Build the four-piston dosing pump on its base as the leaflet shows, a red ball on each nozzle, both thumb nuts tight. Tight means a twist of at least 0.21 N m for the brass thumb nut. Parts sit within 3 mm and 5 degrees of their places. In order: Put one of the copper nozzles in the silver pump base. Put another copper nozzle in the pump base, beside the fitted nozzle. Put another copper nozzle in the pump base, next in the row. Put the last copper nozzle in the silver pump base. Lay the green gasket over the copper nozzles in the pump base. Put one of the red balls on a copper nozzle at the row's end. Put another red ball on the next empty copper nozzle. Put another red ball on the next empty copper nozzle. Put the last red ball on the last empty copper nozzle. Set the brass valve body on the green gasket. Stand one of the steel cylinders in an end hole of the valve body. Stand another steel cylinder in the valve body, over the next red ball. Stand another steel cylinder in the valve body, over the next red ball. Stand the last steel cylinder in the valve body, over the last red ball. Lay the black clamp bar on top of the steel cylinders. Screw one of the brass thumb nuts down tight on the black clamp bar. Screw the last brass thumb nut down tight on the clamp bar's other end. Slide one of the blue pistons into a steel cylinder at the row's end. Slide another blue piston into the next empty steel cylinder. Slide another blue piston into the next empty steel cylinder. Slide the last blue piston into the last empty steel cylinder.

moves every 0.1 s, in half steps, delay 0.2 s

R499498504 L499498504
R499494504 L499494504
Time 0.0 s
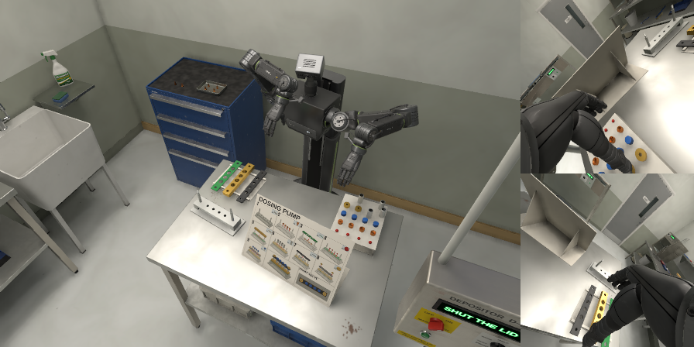C546 R508740548499600500436500423081t513490603i518589604m503590605r489590602l476588586e480699629 L578764493500600500565500576081t513510603i518411604m503410605r489410602l476412586e653734554

R499486504e501488497 L499486503e499488498
R499472503e501472497 L501472502e499474498
R501458502e501456497 L501456502e500458500
R501444504e501448497 L499442504e499448498
R499432504e502444499 L499430504e497442499
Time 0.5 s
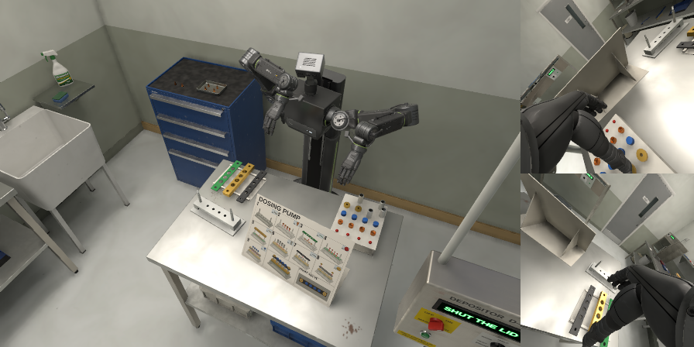C546 R508737548499600500436500423081t513490603i518589604m503590605r489590602l476588586e480698629 L578761493500600500565500576081t513510603i518411604m503410605r489410602l476412586e653733554

R499432504e502444499 L499434504e497444499
R499438504e502446499 L499438503e499446498
R499446504e501448497 L499446503e500448500
R501448502e501448497 L501446502e500448500
R499446503e501448497 L501446504e500448500
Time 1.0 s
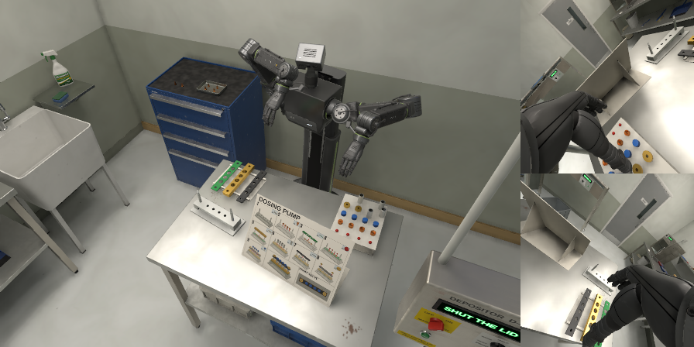C546 R508725548499600500436500423081t513490603i518589604m503590605r489590602l476588586e481687629 L578749493500600500565500576081t513510603i518411604m503410605r489410602l476412586e652721554

R499446504e501448497 L499444504e500448500
R499448504e499448498 L499448504e500450500
R499448504e499448498 L499446504e499448498
R499446504e501446497 L499446503e499448498
R499446504e501446497 L499446503e499448498
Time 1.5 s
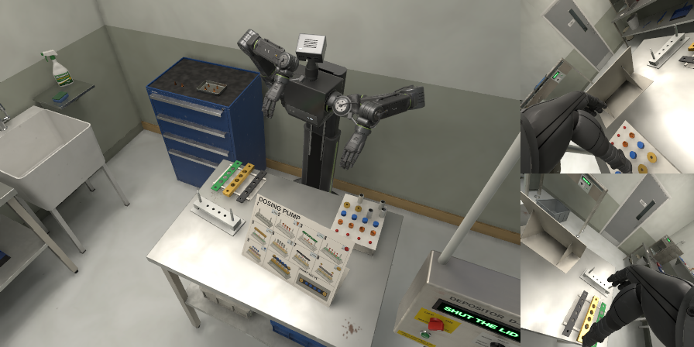C546 R508713548499600500436500423081t513490603i518589604m503590605r489590602l476588586e481676629 L578737493500600500565500576081t513510603i518411604m503410605r489410602l476412586e652710554

R499446504e501446497 L499446503e500448500
R501450504e499448498 L501448504e500448500
R501456504e499448498 L501456504e503450501
R499470504e499460498 L499468504e503462501
Re499476498
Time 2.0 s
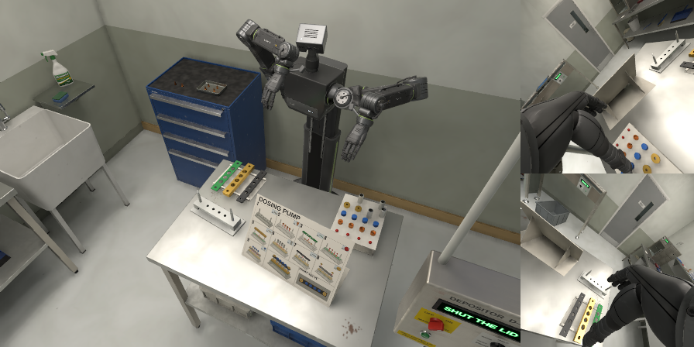C546 R508702548499600500436500423081t513490603i518589604m503590605r489590602l476588586e481665629 L578727493500600500565500576081t513510603i518411604m503410605r489410602l476412586e652700554

hold
R499496503
hold
hold
hold
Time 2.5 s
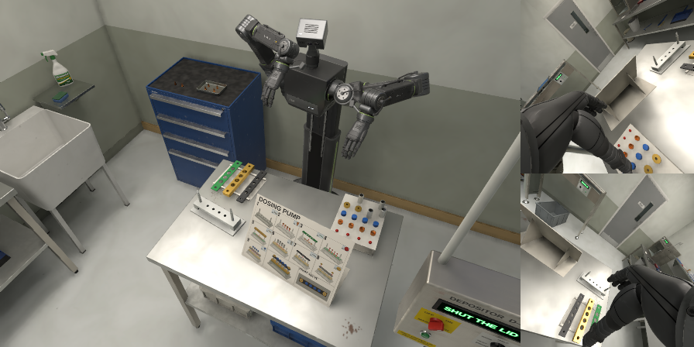C546 R508700547499600500436500423081t513490603i518589604m503590605r489590602l476588586e480660629 L577724493500600500565500576081t513510603i518411604m503410605r489410602l476412586e653695554

hold
Rr500496501
Ri501500500m501500500r500476499l501487505
Ri502500500r501449481l504461502
Rm502500500r502449459l506446481
Rr503469456l505459462
Rl503482463
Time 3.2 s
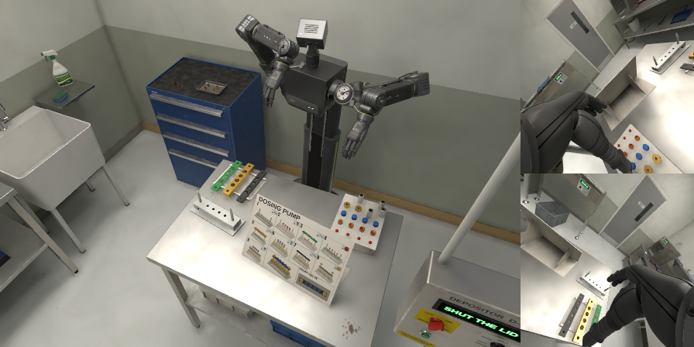C546 R508700547499600500436500423081t513490603i519589604m504590605r488552595l478562591e480660629 L578724493500600500565500576081t513510603i518411604m503410605r489410602l476412586e653695554

Rr500500489
Rr500501497l500500496
R497500503t500504501i500493501m500496500r500500498l500501498
R490502501t500510501i500487501m500490500r500500499e501498502
R478506499501500497500t500511501i500486501m500488500e499498504
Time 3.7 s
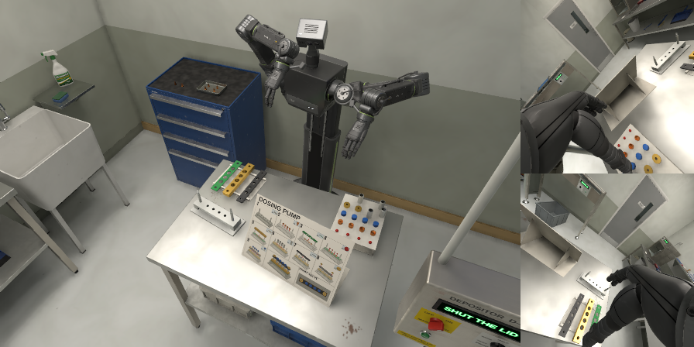C546 R508700547499600500436500423081t513489603i520589604m505590605r492534557l482532552e480660629 L578724493500600500565500576081t513510603i518411604m503410605r489410602l476412586e653695554

R461514497t500513500i500488500m500488500e497498510
R442522490503500497500t500512500i500489500m500488500e493500511
R417530486505500496500t500512500i500489500m500488500e479508505
R398536480506500494500t500512500i500494500m500488500e461522497
R382544477508500493500t500505500i500495500m500495500e444536490
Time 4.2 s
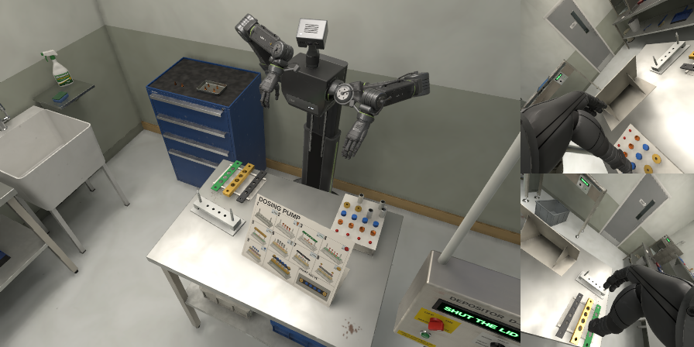C546 R503702546501600501436501423055t513505604i520571606m505574605r492534556l482533551e480659631 L578724493500600500565500576081t513510603i518411604m503410605r489410602l476412586e653695554

R371550475510500492500t500503500i500497500m500495500e439544483
R366552474510500492500i500499500m500499500
R366552474508500493500t501514497i500493498m500492498r500500499l501500498
R367552476508502493500t500503500i500499500m500499500r500501500l501500500
R367552476508502493500t500511498i500494499m500494499r500500499l500500499
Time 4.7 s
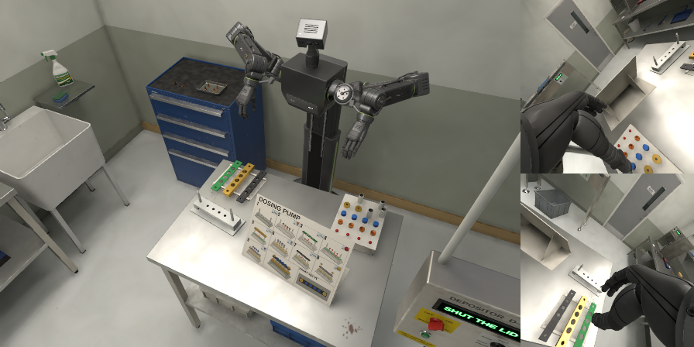C546 R476712540507599509436511424035t513515605i520562606m505563605r492534556l482533550e469666629 L577724493500600500565500576081t513510603i518411604m503410605r489410602l476412586e653695554

R364552475508502493500t499495501i500503501m500502501r500500501l500500501e460562463 L501498504
R368552473508500493500e468562456
R375550475508500493500e477564451
R389550479506500494500m500502500e483562451
R412548484505500496500
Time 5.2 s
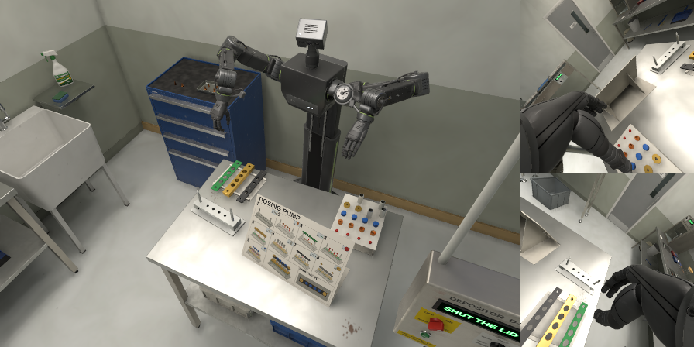C546 R452722535513598515437519425028t513520604i520560605m505560605r492534556l482533550e459679622 L578724493500600500565500576081t513510603i518411604m503410605r489410602l476412586e653695554

R435544490503500497500
R460534495
R477524500502500499500
R490512501
hold
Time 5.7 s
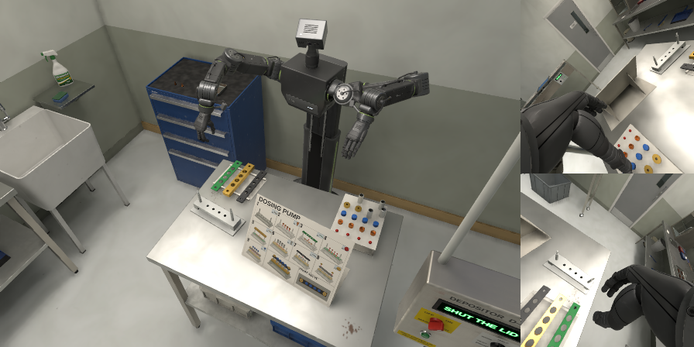C546 R433732531517597519438525426032t512517604i520562606m505562605r492534556l482533550e456689615 L577724493500600500565500576081t513510603i518411604m503410605r489410602l476412586e653695554

R499500503
hold
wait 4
R501496508
hold
hold
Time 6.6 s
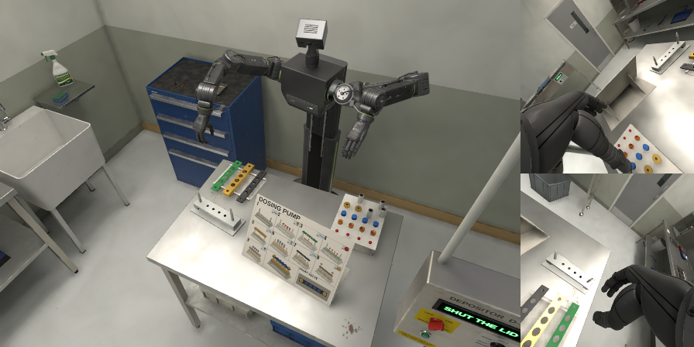C546 R433733531517597520438526426032t512517604i520562606m505562605r492534556l482533550e456691613 L578724493500600500565500576081t513510603i518411604m503410605r489410602l476412586e653695554

hold
hold
B501501501
B503507506
R501500502 B508518515
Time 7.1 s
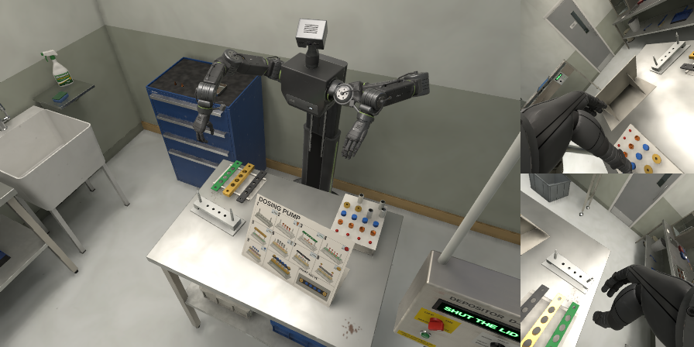C546 R433733531517597520438526426032t512517604i520562606m505562605r492534556l482533550e456690614 L578724493500600500565500576081t513510603i518411604m503410605r489410602l476412586e653695554

B513529524
B517538531
B520545538
B523551543
B524555546
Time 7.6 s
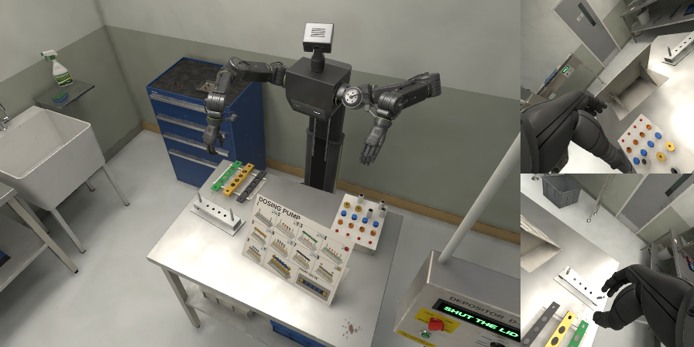C546 R448733507515597521444526421032t512517604i520562606m505562605r492534556l482533550e464691595 L596724481500600500558500581081t513510603i518411604m503410605r489410602l476412586e664695548

B524556546
B523554545
B522551543
B519545538
B516537531
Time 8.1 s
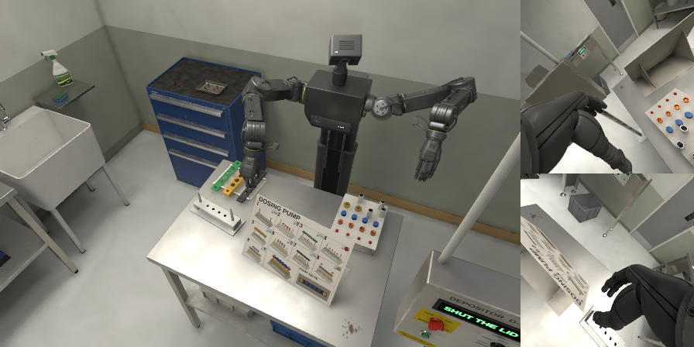C546 R488733460511597523458526413032t512517604i520562606m505562605r492534556l482533550e487690551 L638724460500600500543500590081t513510603i518411604m503410605r489410602l476412586e693695539

B513527523
B508517514
hold
hold
hold
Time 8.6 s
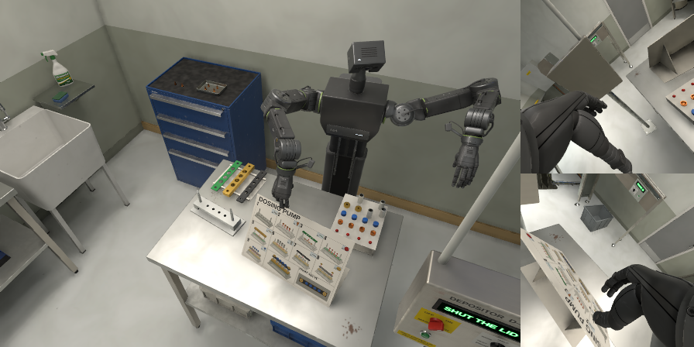C546 R513733439509597524467526409032t512517604i520562606m505562605r492534556l482533550e505690526 L662724453500600500535500594081t513510603i518411604m503410605r489410602l476412586e711694536

hold
hold
hold
hold
hold
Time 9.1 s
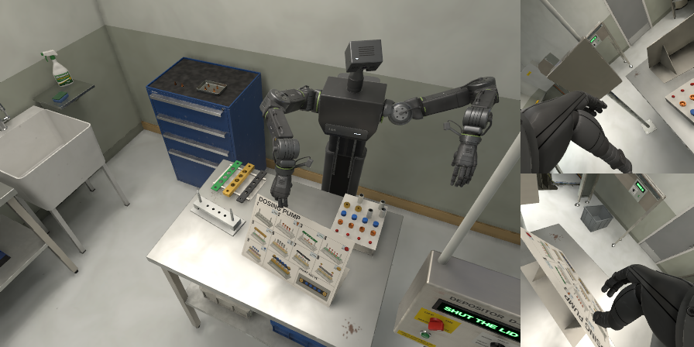C546 R512733440509597524467526409032t512517604i520562606m505562605r492534556l482533550e506691525 L661724454500600500535500594081t513510603i518411604m503410605r489410602l476412586e711695536

hold
hold
hold
hold
E497502
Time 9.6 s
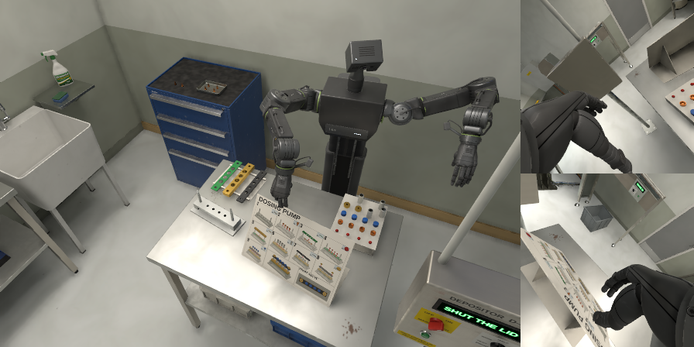C546 R512733440509597524466526409032t512517604i520562606m505562605r492534556l482533550e506690525 L661724454500600500535500594081t513510603i518411604m503410605r489410602l476412586e711695536

E479511
E448526
E415542
E393553
E389555
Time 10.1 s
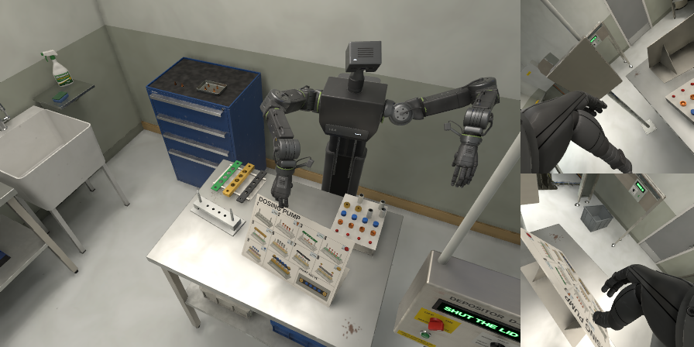C546 R512733439509597524466526409032t512517604i520562606m505562605r492534556l482533550e506691525 L661724453500600500535500594081t513510603i518411604m503410605r489410602l476412586e711695536

E405547
E437531
hold
hold
hold
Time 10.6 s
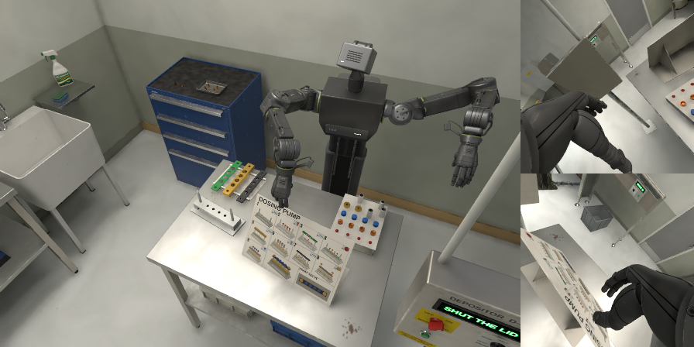C546 R512733439509597524467526409032t512517604i520562606m505562605r492534556l482533550e506691525 L661724453500600500535500594081t513510603i518411604m503410605r489410602l476412586e711695536

hold
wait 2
R503504508
R510508510
R523520515497498500500
R535530521496498501500
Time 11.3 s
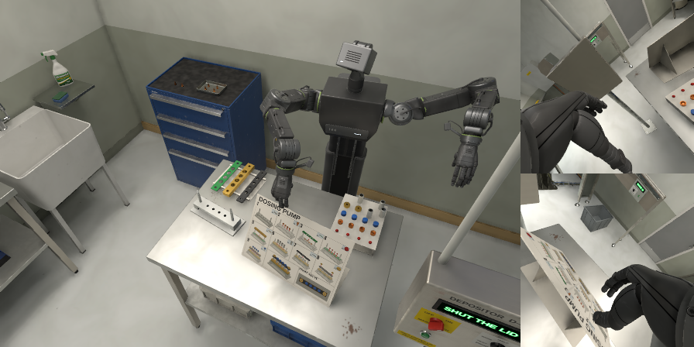C546 R512733440509597524466526409032t512517604i520562606m505562605r492534556l482533550e506690525 L661724453500600500535500594081t513510603i518411604m503410605r489410602l476412586e711695536

R551544529494498502500
R565556534494496502500
R578566539491496502500
R586574543491496502500e503486508
R592578547491496502500e513484501
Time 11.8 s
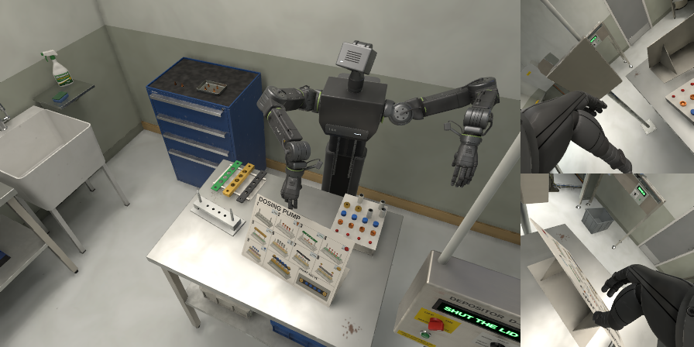C546 R522742444507598521468522408032t512517604i520562606m505562605r492534556l482533550e503689528 L661724453500600500535500594081t513510603i518411604m503410605r489410602l476412586e711695536

R593580548491494502500e520490493
R593582548491494502500e515508484
R592584547491494502500e519518476
R586588543491494502500
R584594543491494502500e527532463
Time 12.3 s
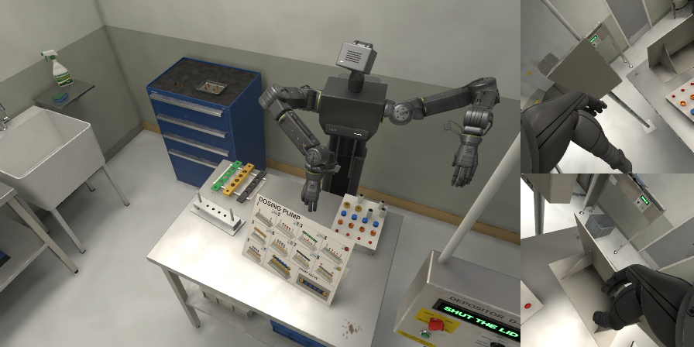C546 R539756452505599515470516406032t512517604i520562606m505562605r492534556l482533550e505686529 L661724453500600500535500594081t513510603i518411604m503410605r489410602l476412586e711695536

R578598542491494502500e517560455
R574604540491494502500e506590451
R570606538490496503500e499618451
R568606535490496503500e510620453
R564600533488496501500
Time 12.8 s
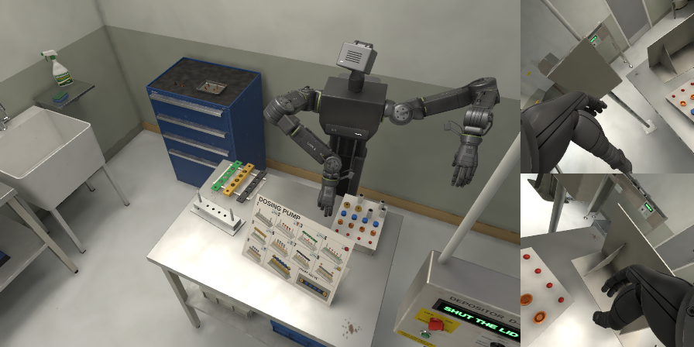C546 R556776460502600509474509404032t512517604i520562606m505562605r492534556l482533550e508695521 L661724453500600500535500594081t513510603i518411604m503410605r489410602l476412586e711695536

R560594531490496500500
R553580528491496502500
R542566524493496500500
R530546517
R517532513497498500500
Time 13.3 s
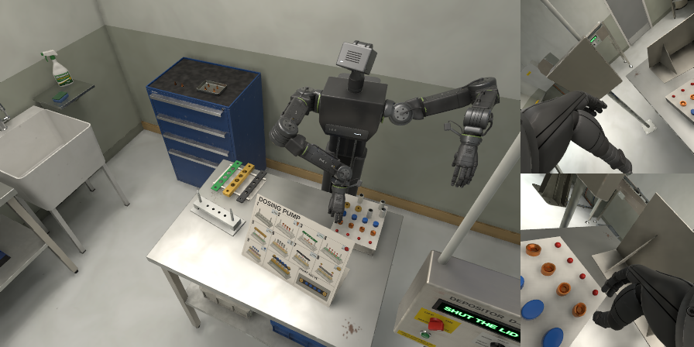C546 R570798466500600502477502403032t512517604i520562606m505562605r492534556l482533550e513716513 L661724453500600500535500594081t513510603i518411604m503410605r489410602l476412586e711695536

R509516508
hold
hold
hold
hold
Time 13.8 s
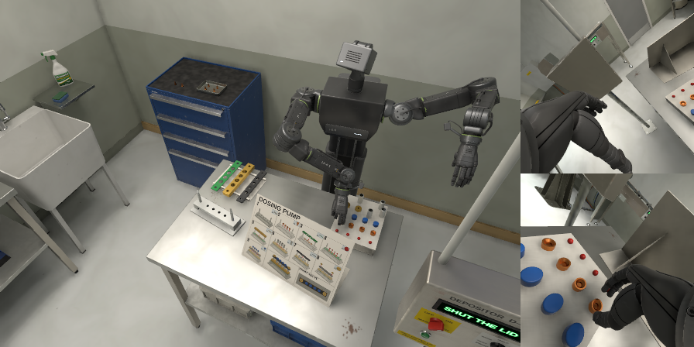C546 R574803467500600500478500402032t512517604i520562606m505562605r492534556l482533550e516721511 L661724453500600500535500594081t513510603i518411604m503410605r489410602l476412586e711695536

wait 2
R497510502
R497520502t500503500i500497500m500497500
R497526502t500505500i500494500m500492500
R498524504m500490500
R498516504t500504500i500494500m500495500e498528501
R498510504t500504500i500495500m500496500e492528503
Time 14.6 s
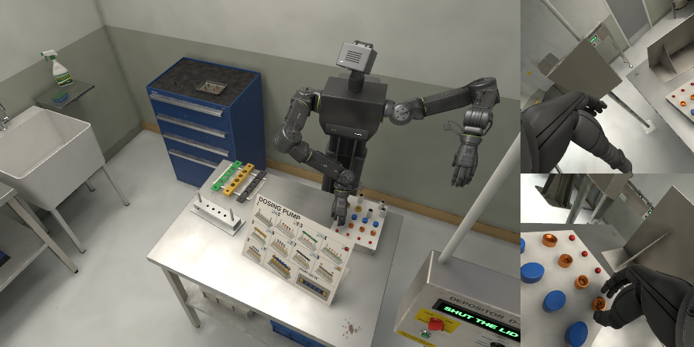C546 R574806467500600500478500402025t512520604i520558606m505557605r492534556l482533550e516723511 L661724453500600500535500594081t513510603i518411604m503410605r489410602l476412586e711695536

Rt500504500
Rt500501500i500498500
Rt501505499i500497499m500498499r500500499l500500499
Rt501510497i499494498m500495498r500500497l500500498
R500492503t501515495i499492497m500493497
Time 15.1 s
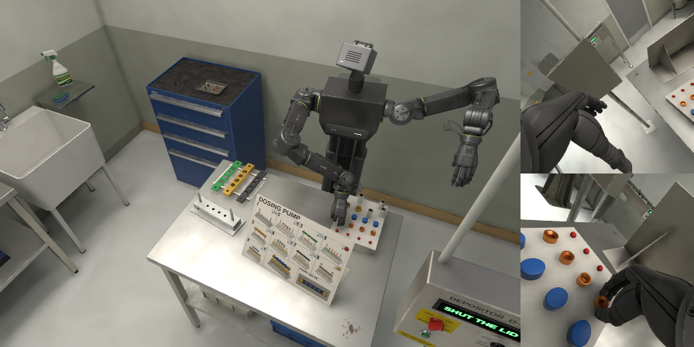C546 R574808467500600500478500402018t512523605i520553606m505553606r492534556l482533550e515727511 L661724453500600500535500594081t513510603i518411604m503410605r489410602l476412586e711695536

R500482503l501500498
R498462501t501514496i499492498m499493497r500500498l501500498
R495446504r500500498
R480436510r500500498l500500498
R459440518r500500498l500500498e457454522
R425456530e433458537
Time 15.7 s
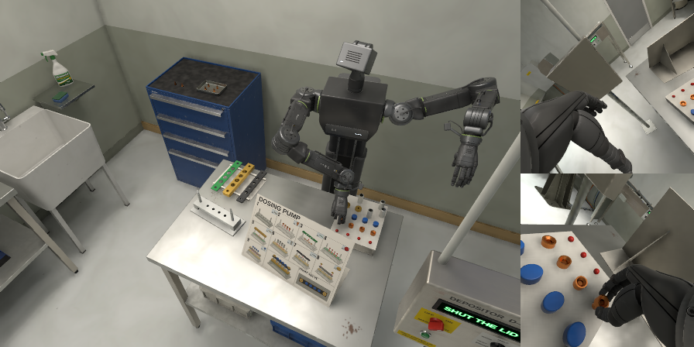C546 R573804467500600500478500402015t512524604i520552606m505552605r492534552l483533547e514724511 L661724453500600500535500594081t513510603i518411604m503410605r489410602l476412586e711695536

R395476543r500500498l500500498e410466554
R377490549e403476567
R370498553e397482579
R370500553i498492497r500501498l500501499e401486588
R370498553e402490600
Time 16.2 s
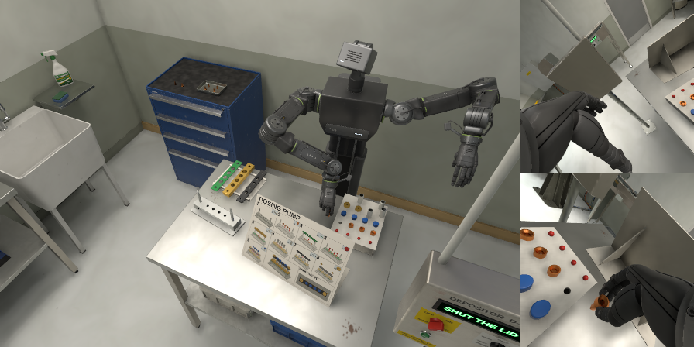C546 R561796472501600500478500402015t512524604i520552606m505552605r492533550l482533545e499716520 L661724453500600500535500594081t513510603i518411604m503410605r489410602l476412586e711695536

R372500552e403512614
R371500550e404528630
R370500549e414538640
R368500547r499501499l500501499e428538645
R368500543e446530639
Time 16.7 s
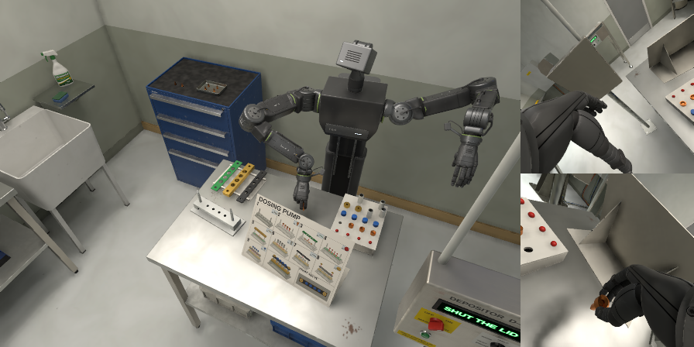C546 R532795483501600500478500402015t512524604i519552605m505551605r492534548l482534544e478717541 L661724453500600500535500594081t513510603i518411604m503410605r489410602l476412586e711695536

R368500540e460522634
R367500536e475522621
R367498531
R366498527
R366498524
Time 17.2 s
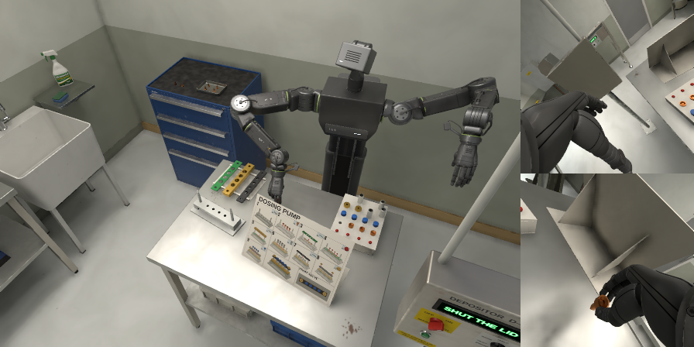C546 R504796491500600500478500402015t512524604i519552605m505551605r491535547l481535543e467723570 L661724454500600500535500594081t513510603i518411604m503410605r489410602l476412586e711695536

R364498521
R364498518
R363496514
R364496511
R363496509
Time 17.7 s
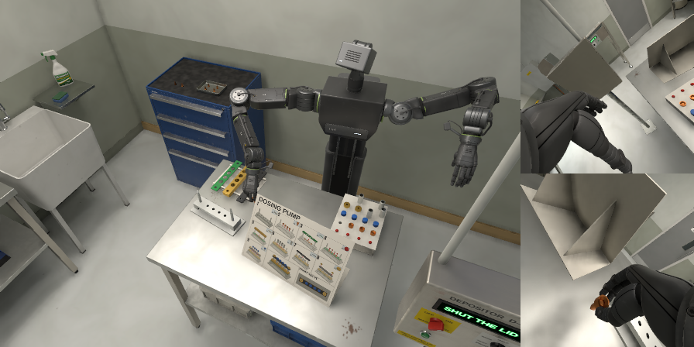C546 R476796495500600500478500402015t512524604i519552605m505551605r491535547l481535543e466725587 L661724454500600500535500594081t513510603i518411604m503410605r489410602l476412586e711695536

R364496508
R364496508
R364496508
R369498507
R380502506
